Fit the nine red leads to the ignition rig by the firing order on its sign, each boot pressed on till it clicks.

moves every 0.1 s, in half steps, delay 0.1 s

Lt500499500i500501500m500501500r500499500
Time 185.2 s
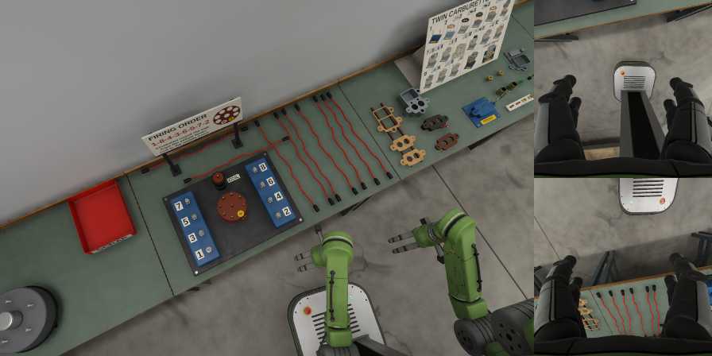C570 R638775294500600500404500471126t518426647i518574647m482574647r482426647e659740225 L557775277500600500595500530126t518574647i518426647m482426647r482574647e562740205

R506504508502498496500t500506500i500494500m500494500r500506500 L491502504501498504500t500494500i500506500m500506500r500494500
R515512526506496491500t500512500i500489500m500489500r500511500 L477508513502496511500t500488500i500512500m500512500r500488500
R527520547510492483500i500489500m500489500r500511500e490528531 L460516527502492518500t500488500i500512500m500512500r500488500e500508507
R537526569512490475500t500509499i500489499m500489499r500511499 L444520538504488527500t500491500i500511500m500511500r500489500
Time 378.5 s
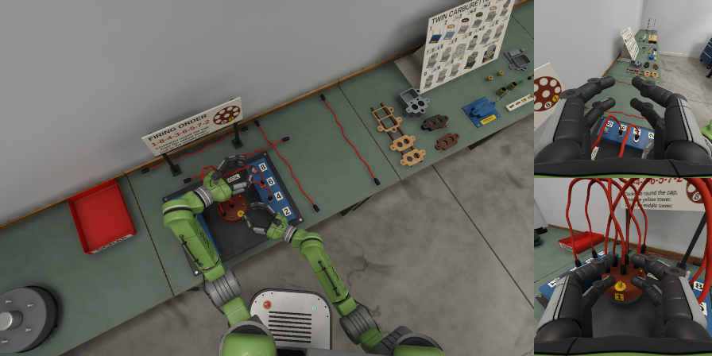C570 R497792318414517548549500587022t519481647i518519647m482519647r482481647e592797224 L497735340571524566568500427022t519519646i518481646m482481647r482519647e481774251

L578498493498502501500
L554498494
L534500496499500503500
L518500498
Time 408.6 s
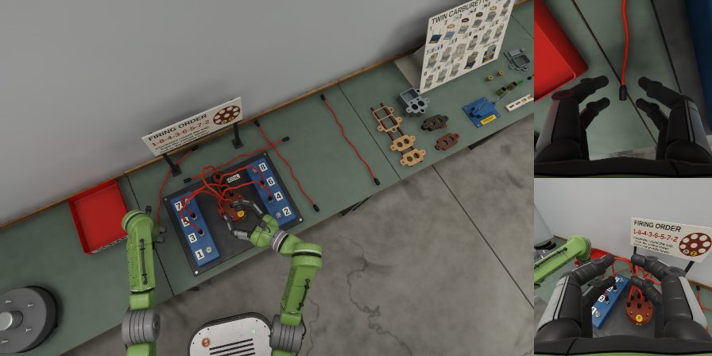C570 R486736304418526551553500585022t519481647i518519647m482519647r482481647e529774219 L399821298486599500599514496041t518528646i518472646m482472647r482528646e419770222

L493550497501498502500t500496500i500504500m500505500r500496500
L492552498
L493542497502498499500t500496500i500504500m500505500r500496500
L496530498t500496500i500504500m500505500r500496500
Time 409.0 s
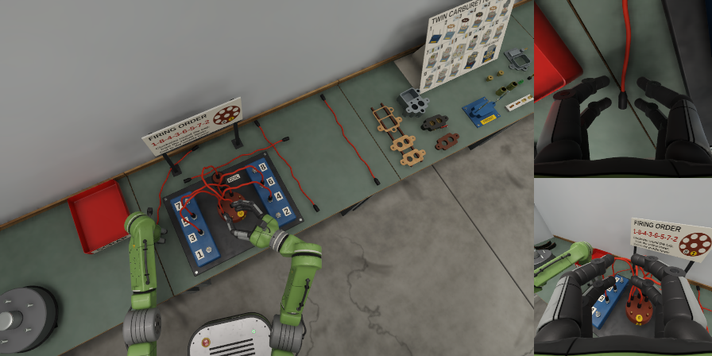C570 R486736304418526551553500585022t519481647i518519647m482519647r482481647e529774219 L398829298486599500599514497035t518526646i518474646m482475647r482526646e419774222

L496520498t500496500i500504500m500505500r500496500
L499510498t500496500i500504500m500505500r500496500
Lt500497500i500504500m500505500r500496500
L498508497t500497501i500504500m500505500
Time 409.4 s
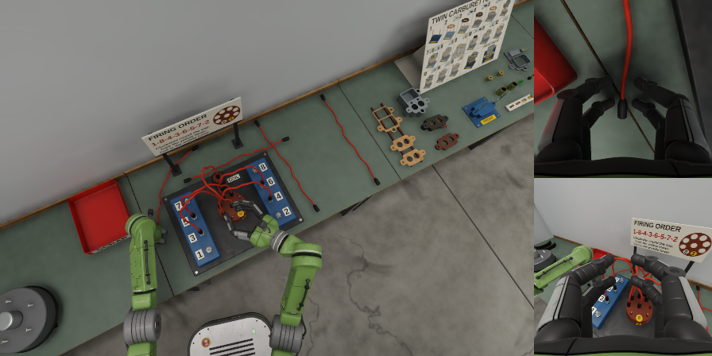C570 R487735304418526551553500585022t519481647i518519647m482519647r482481647e529774219 L398834299486599501599514498027t518521646i518478646m482481647r482521646e418776222

Lt500497501i500504500m500505500r500497501
Lt500497501i500504500m500505500r500497501
L497508495498500501500t500496500i500504500m500505500r500496500
Lt500495500i500504500m500505500r500496500
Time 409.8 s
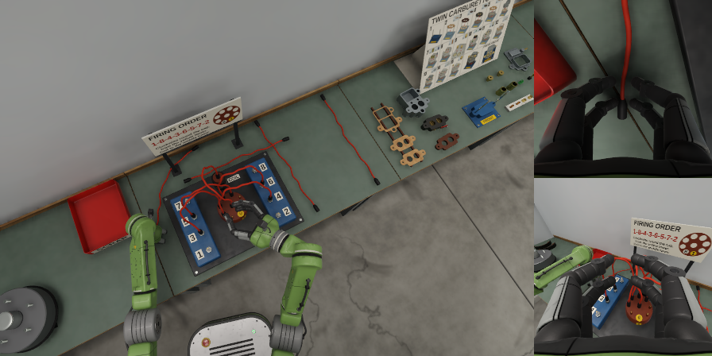C570 R487736304418526551553500585022t519481647i518519647m482519647r482481647e529774219 L398834299487599501599513498019t518518647i518483646m482486647r482518646e418776222

Lt500495500i500504500m500500499r500496500
Lt500496500i500504500r500496500
Lt500496500i500504500m500499499r500501500
Lt500496500i500504500
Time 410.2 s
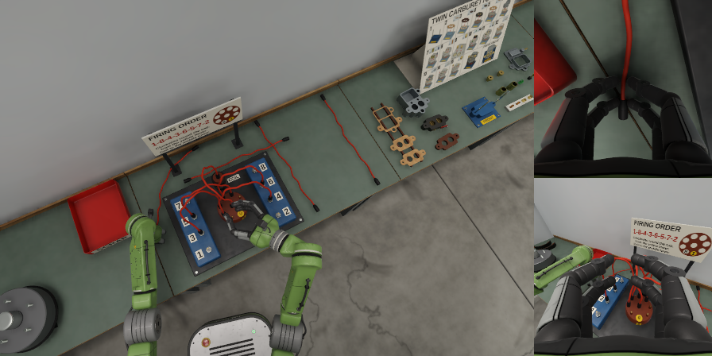C570 R487736304418526551553500585022t519481647i518519647m482519647r482481647e529774219 L398834299487599501599514498008t518512646i518487646m482487646r482514646e418776222

Lt500496500i500504500m500499500
Lt500496500i500504500r500502501
Li500505500r500502501
Lt500496500i500506500
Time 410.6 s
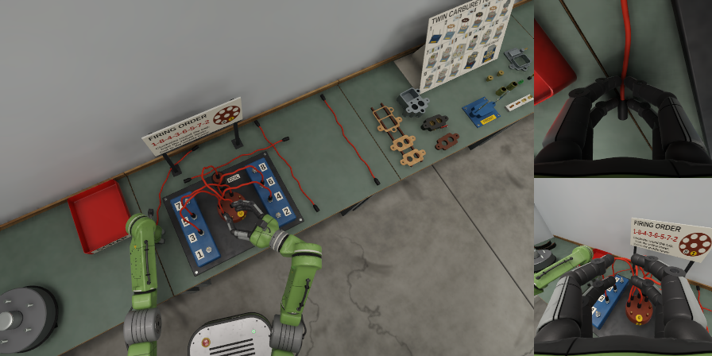C570 R487736304418526551553500585022t519481647i518519647m482519647r482481647e529774219 L398834299486599501599514498002t518508646i518490647m482486646r482514646e418776222

Lt500495500i500507499
L499490496500500500500i500508499
L501462494502502499500t500498499i500505498m500501500r500500501
L501434497508504497500t500489494i500518491m500514495r500487495
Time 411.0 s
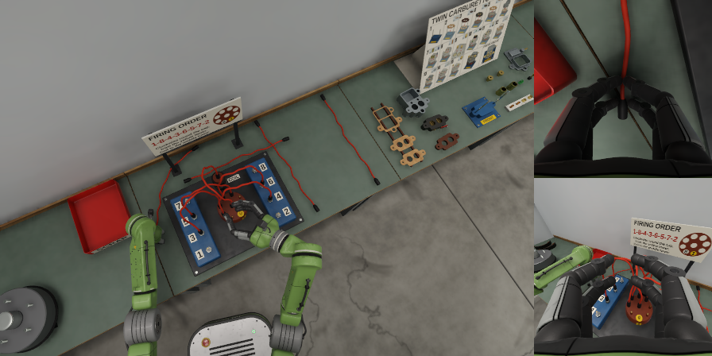C570 R487736304418526551553500585022t519481647i518519647m482519647r482481647e529774219 L398833298486599501599514498000t518507648i518491649m482485646r482516646e418776221

L498422497513508494500t500481489i500529482m500525488r500475488
L494418495518512490500t500475486i500536476m500531483r500469483
L489414498522516490500t500478488i500534479m500523487r500476487
L487412499525518488500t500479488i500534479r500480489
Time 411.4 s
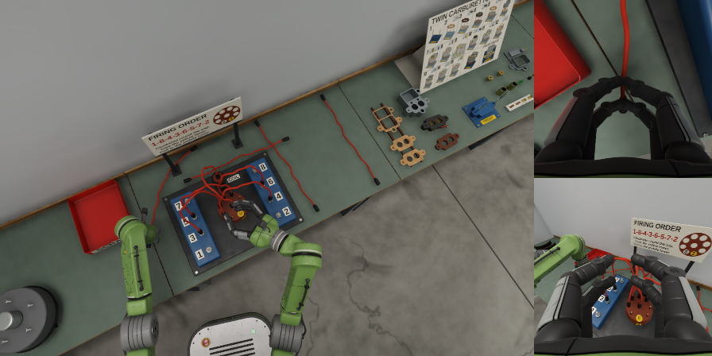C570 R486735304418526551553500585022t519481647i518519647m482519647r482481647e529774219 L398818298491599511599510493000t518505646i518493648m482496643r482506643e417773217

L487412499527518486500t500479487i500535477m500521488r500479488
L486412500527518486500t500478487r500478488
L484412498527518486500
L484412498527518486500
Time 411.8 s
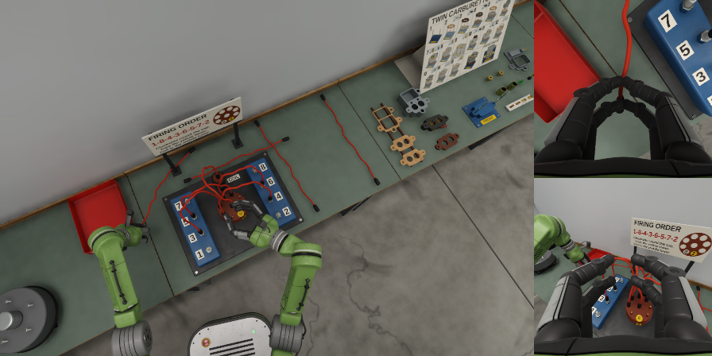C570 R486736304418526551553500585022t519481647i518519647m482519647r482481647e529774219 L395798299503595532598503480000t518504646i518493648m482496643r482506643e413769211

L486412500529518485500i500535476m500522487
L486412500529518485500
L484412498527518486500
L484414498527518486500
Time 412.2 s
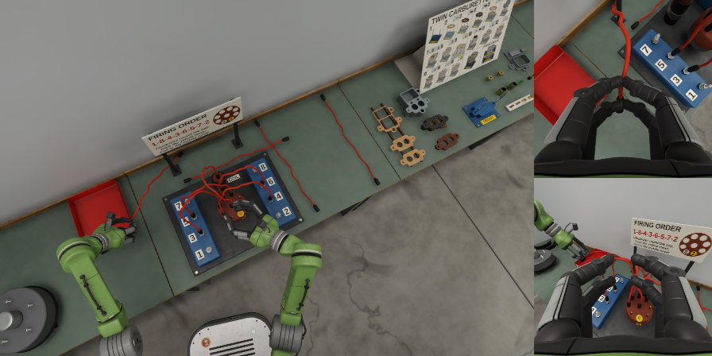C570 R486735304418526551553500585022t519481647i518519647m482519647r482481647e529774219 L392778300519585550594499467000t518504646i518493648m482496643r482506643e407765208

L487412499529518485500
L487412499529518485500
L486412500529518485500
R490518490501494502500t500495500i500505500m500505500r500495500 L486414497527518486500
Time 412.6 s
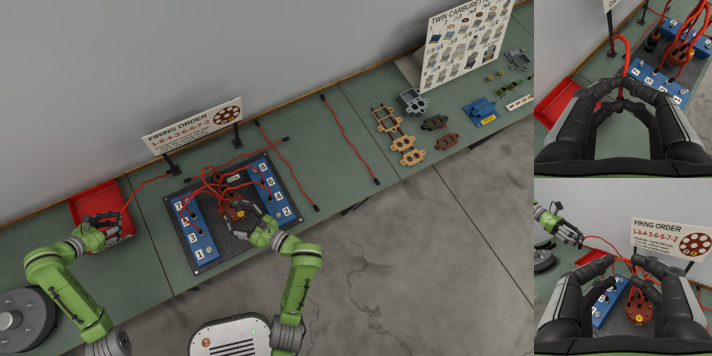C570 R486736304418526551553500585022t519481647i518519647m482519647r482481647e529774219 L390759301535570562589497454000t518504646i518493648m482496643r482506643e401759207

R469554475501484504500t500491500i500509500m500509500r500491500 L488418489525516488500
R454580464502478506500r500492500 L492422474522514490500
R449586460503476508500 L496426459518514490500r500478487
R451584461501474509500 L499430442514514493500
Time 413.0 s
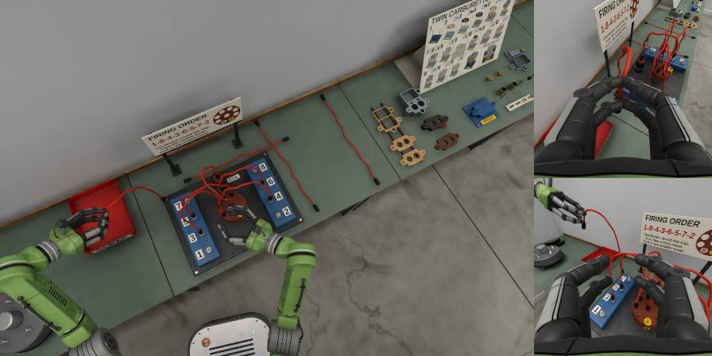C570 R480746300413523543544501590036t519473647i518526647m482526647r482474647e527780214 L387740299549554569582499443000t518504646i518493648m482496643r482506643e394753206

R452584462501474509500 L502436428508512494500
R452586462503474508500 L505440419505512494500
R451584463503474508500 L505442415504512495500
R450584462502474506500 L505440415504512495500
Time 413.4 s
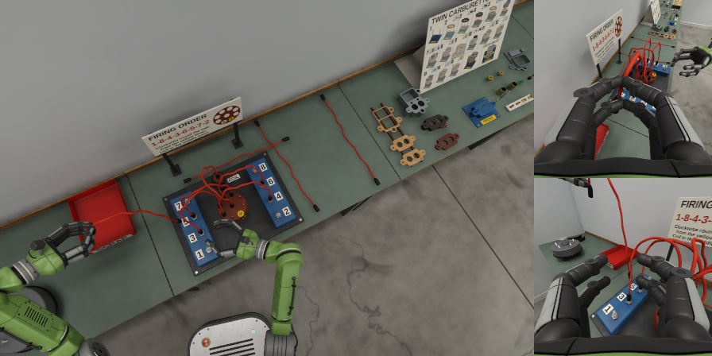C570 R469765291405517526527501596040t519472647i518528647m482528647r482472647e524789206 L388726284557546568576500435000t518504646i518493648m482496643r482506643e392747199

R451584463502476506500 L505442415504510495500
R455580465502478506500 L505446422502510496500
R463568470502480506500 L504454432501510497500
R471550476501484504500 L506464448502508499500
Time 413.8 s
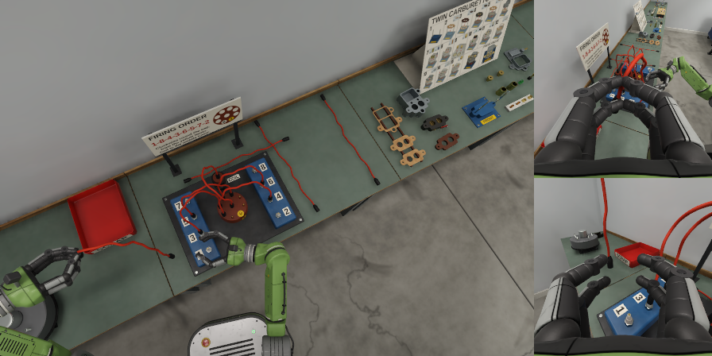C570 R457783283401512509509500600040t519472647i518528647m482528647r482472647e523795203 L388713266564542565571500430000t518504646i518493648m482496643r482506643e389744193

R482534484499488503500 L505476465502506499500
R492518491501494502500 L504486481t500480489i500532480m500519490r500481490
R498508497501498502500 L503494491t500487493i500524487m500510495r500490495
Lt500490495i500520490m500506497r500494497
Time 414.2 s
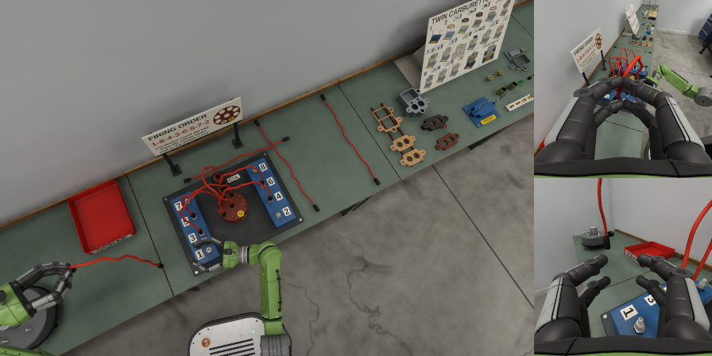C570 R452791279400509500500500600040t519472647i518528647m482528647r482472647e522797203 L389707257567541562568501427000t518504646i518493648m482496643r482506643e387742191

L502498496
R501498497 Lm500507497r500493497
Lt500489495
Lt500488494i500520489m500509496r500491496
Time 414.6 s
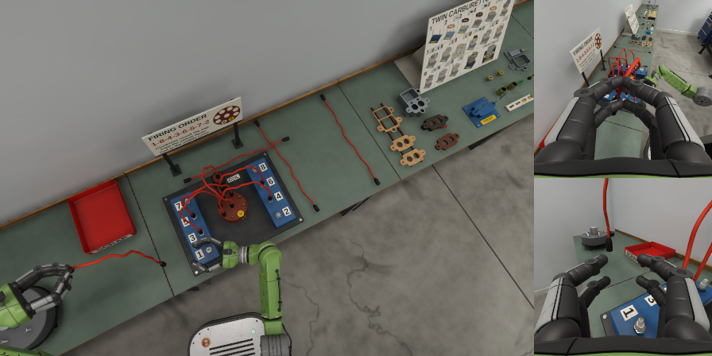C570 R452792279400509499499500600040t519472647i518528647m482528647r482472647e522797203 L389707257567541562568500427000t518504646i518494648m482495643r482507643e387742191

Lt500486493i500523487m500512494r500488495
Lt500484492i500526485m500515493r500485493
R504498499 L506498498t500482490i500528483m500517491r500482491
Lt500480489i500531480m500520489r500480489
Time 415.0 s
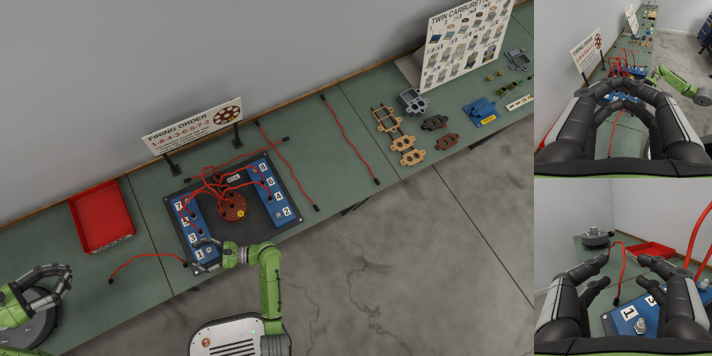C570 R452792279400509499499500600040t519472647i518528647m482528647r482472647e522797203 L389707257567541562568500427000t518504646i518494648m482495643r482506643e387742191

Lt500478487i500533477m500523486r500477486
R502500499 Lt500484491i500525484m500515492r500485492
Lt500492495i500515491m500505497r500495497
Lt500499499i500505497m500495502r500505502
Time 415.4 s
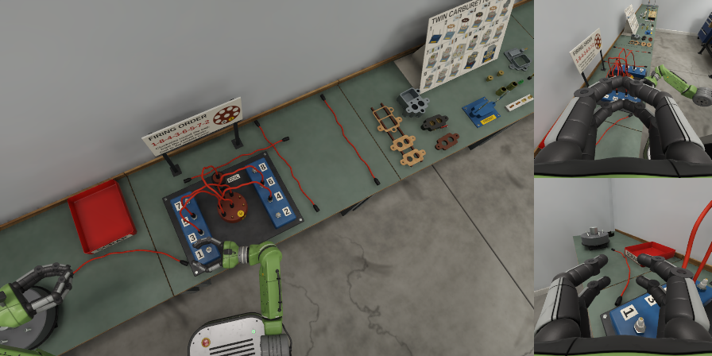C570 R452792279400509499499500600040t519472647i518528647m482528647r482472647e522797203 L389707257567541562568500427000t518504646i518494648m482496643r482506643e387742191

Lm500495501
R499500498499500496500e501498502 L506512501502500499500i500505497r500504501e496520505
R491504497498502482500 L512552507504500495500t500498498m500499500r500502500
R481510496496504469500 L516592513507500493500r500500499
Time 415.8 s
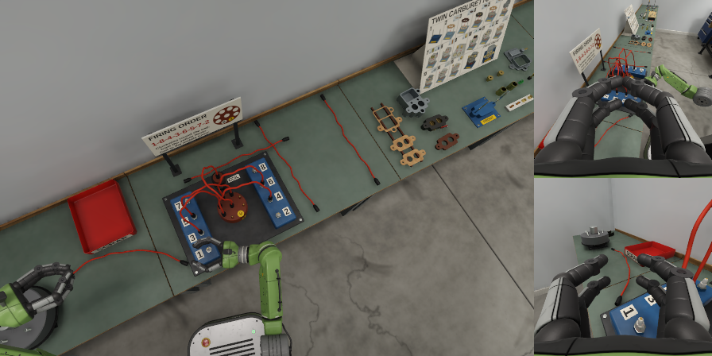C570 R452792279400510499499500600040t519472647i518528647m482528647r482472647e522797203 L389708257567540562568500427000t518505646i518493647m482491644r482510645e386744191

R478510496495506465500 L520604515507500493500r500499500
R478510496495508465500 L523606516507502493500t500498499i500505498
R478510496496508466500 L523606516507502493500t500503500i500499500m500498502r500502502
R478510496496506466500 L520606515507500493500t500502501m500500502r500500502
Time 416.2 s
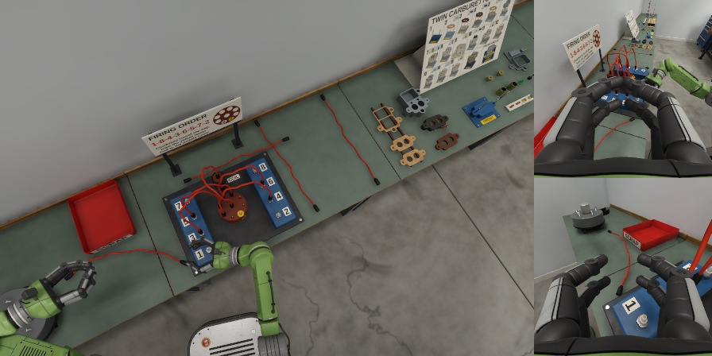C570 R447795278406534503504504600040t519472647i518528647m482528647r482472647e520794204 L393730261569533565568500427000t518506645i518493647m482491644r482510645e394764188

R478510496495506465500 L520606515506500491500r500499502
R478512496495506465500 L521606517506502491500i500501500m500503501r500497501
R476512497495506465500 L521608517507502493500t500499500m500504500r500495500
R476510497494506466500 L520602515505500494500t500498500i500502500m500504500r500495500
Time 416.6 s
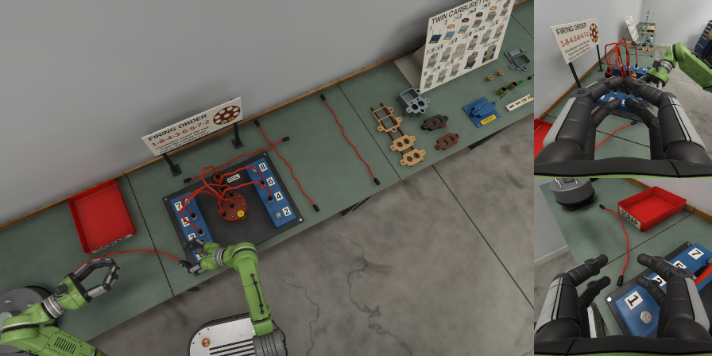C570 R442799278418558505510506599040t519472647i518528647m482528647r482472647e516790207 L398753265571525566568500427000t518508646i518492647m482491646r482510647e403780183

R475512495494506466500 L516588513505500494500t500496498i500508496m500508496r500491496
R475512495495506465500 L514572510507500495500t500487493i500520489m500519489r500480489
R476510497496506466500 L511550505t500481489i500529482m500528483r500472482
R476512497496508466500 L507530503502500499500t500489494i500518490m500518491r500482490
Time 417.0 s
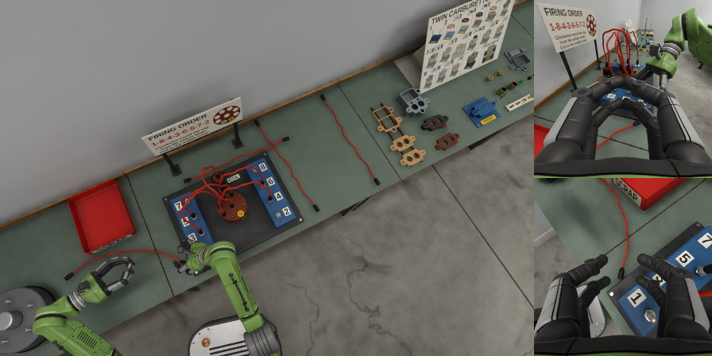C570 R437802278437577505516507598040t519472647i518528647m482528647r482472647e510784212 L401773268572518567568500427000t518506646i518495646m482494646r482506646e410790179

R475512495496508466500 L504512499t500497498i500507497m500507497r500493497
R475512495495506465500 L502504499t500501500i500502499m500501499r500498499
R476512497495506465500 L502498499r500499499
R476512497496506466500 Li500502499
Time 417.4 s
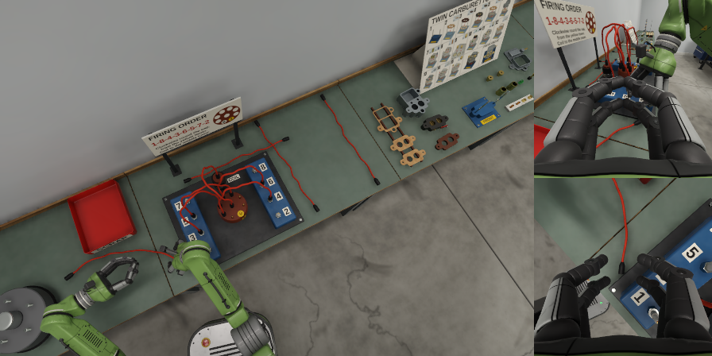C570 R432806277460591504523505597040t519472647i518528647m482528647r482472647e500777217 L402778269572517567568500427000t518507645i518495646m482494646r482506646e411792178

R475512495496506466500 Li500502499
R476516497495506467500
R479524497497506471500
R483532497499504477500 Lt500502501i500499501m500499501r500500501
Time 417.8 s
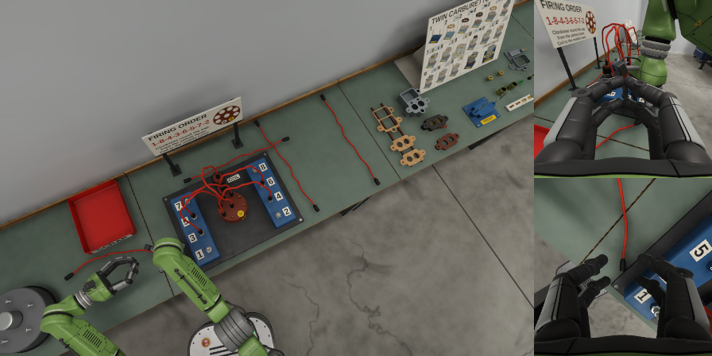C570 R426810277485599502528503596040t519472647i518528647m482528647r482472647e488768222 L402778269572517567568500427000t518508646i518494646m482494645r482507646e411792178

R491536497499502484500 Lt500500501m500501501r500499501
R493536497498502489500
R498532497 Lt500497500i500501500r500498500
R502522499 Lt500496497i500508496m500507496r500492496
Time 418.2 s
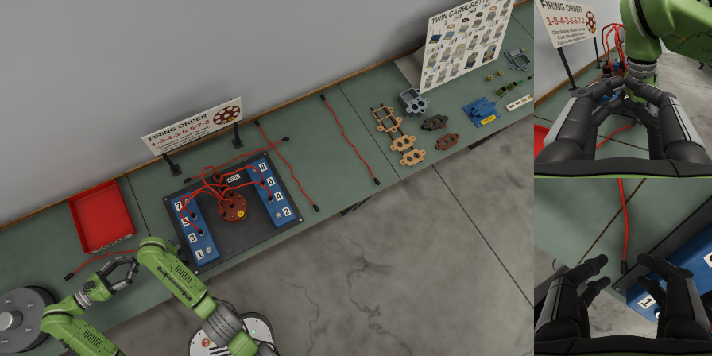C570 R424818276500600500531500595040t519472647i518528647m482528647r482472647e480766225 L402778269572517567568500427000t518508647i518493647m482493647r482507647e411792178

R503512498 Lt500488493i500520489m500519489r500480489
R502504499 Lt500482489i500528483m500527483r500472482
Lt500489494i500517491m500517491r500482490
Lt500497498i500506497m500506497r500493496
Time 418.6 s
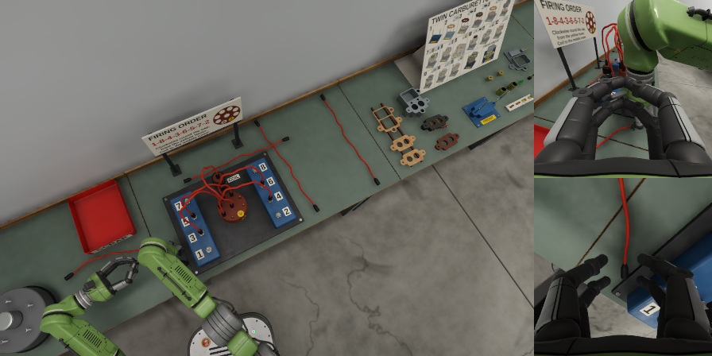C570 R424821276500600500531500595040t519472647i518528647m482528647r482472647e480768225 L402777269572517567568500427000t518506645i518496645m482495645r482505646e411791178

Lt500501500i500501499m500502499r500498499
Lm500501499
R504506499t500505500i500496500m500496500r500504500
R507530500502502499500t500506500i500494500m500494500r500505500
R508550502502504499500t500506500r500505500
